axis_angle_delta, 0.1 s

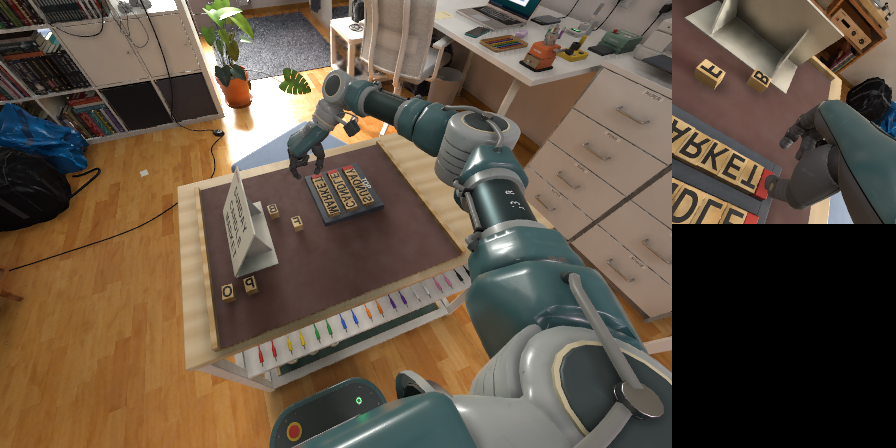R 640 -149 56, -1 0 -100, 1 100 0, 21, tips 15 22 124, 15 72 125, 6 43 73, -10 41 64, -22 40 58. Base. Camera 122 -30 550, 54 -21 -81, -36 -93 0

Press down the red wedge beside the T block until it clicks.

position: -0.1 0.0 -0.7; thumb: 0.0 0.0 0.0; index: 0.0 0.0 0.0; middle: 0.0 0.0 0.1; ring: 0.0 0.0 0.1; little: 0.0 0.0 0.0
base: 0.0 0.0 0.0
